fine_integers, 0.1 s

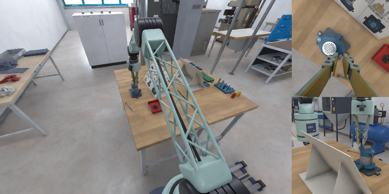R 1031 -47 174, -1 0 -100, -86 -51 0, 18. Camera 59 182 858, 70 -25 -66, -34 -94 0
103089,-4717,17398,27315,-15485,-99,1753

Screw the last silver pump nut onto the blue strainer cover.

103070,-4706,17369,29412,-10963,-93,1756
